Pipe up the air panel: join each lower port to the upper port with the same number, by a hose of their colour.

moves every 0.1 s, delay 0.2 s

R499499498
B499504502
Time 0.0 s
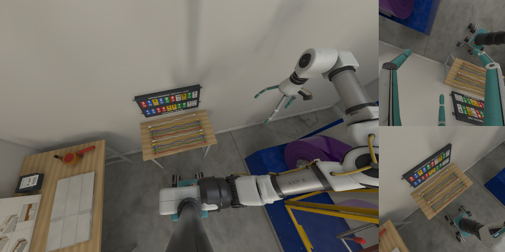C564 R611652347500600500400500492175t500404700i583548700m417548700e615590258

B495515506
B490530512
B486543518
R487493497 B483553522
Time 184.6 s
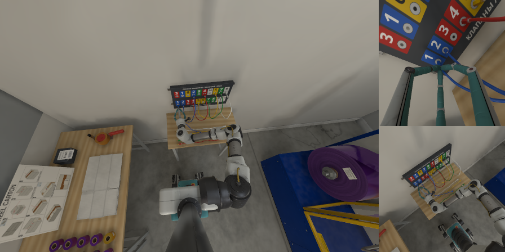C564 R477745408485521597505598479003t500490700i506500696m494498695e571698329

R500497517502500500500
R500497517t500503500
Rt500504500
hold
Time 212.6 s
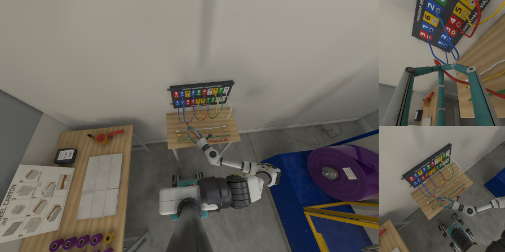C564 R500732358448517584503598481001t500492699i508501697m495500696e621715267

R499484516493520494500
R499486522490518494500
R498491527487516493500
R496497532483512493500
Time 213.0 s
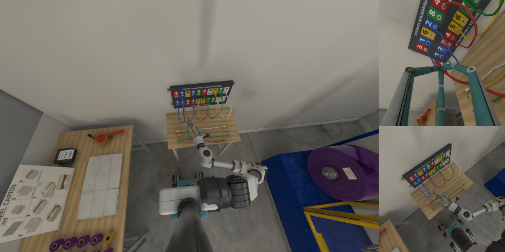C564 R502727363469524592503597476001t500492699i508501697m495500696e608726273

R495504534481508493500
R494511538481504494500
R493518544482502496500
R493524553486501497500
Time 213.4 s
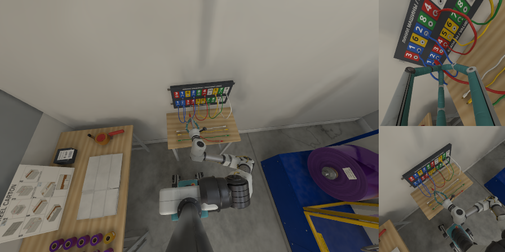C564 R503727373485541590505591459001t500492699i508501697m495500696e593731286

R491529562491501499500
R492531563
R493528557499501500500
R495520542
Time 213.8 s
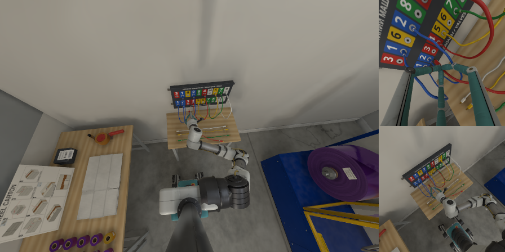C564 R501736389489556582508583444001t500492699i508501697m495500696e586728297

R496511524
R498504510
hold
R499499500
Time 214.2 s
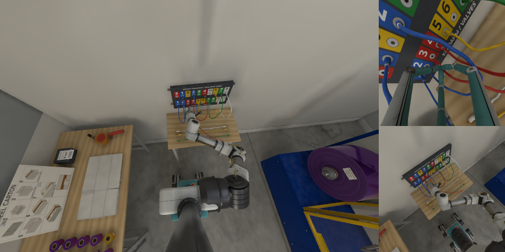C564 R499744405490557581507582443001t500492699i508501697m495500696e582726302

hold
hold
hold
hold
